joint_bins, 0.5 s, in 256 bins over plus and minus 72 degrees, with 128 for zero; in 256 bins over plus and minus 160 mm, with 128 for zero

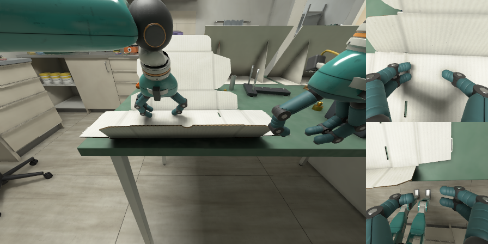R joints 96 77 -98 124 84 -57 160, 398 -218 46, 13 12 -98, 0 -99 -12, 45, tips 0 -32 129, 12 31 131, -12 31 130. L joints 76 34 -67 90 47 -83 161, 561 64 13, 44 5 -90, 2 -100 -5, 58, tips 0 37 136, 12 -38 139, -12 -38 139. Torso joints 477. Base. Head 0 32. Camera 196 0 203, 85 0 -52, 0 -100 0

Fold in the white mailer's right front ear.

124 122 124 117 121 136 126 91 128 128 128 128 128 128 128 128 128 128 128 128 128 128 128 128 134 128 128 128 128 128 128 128 128 128 128 128 128 128 128 128
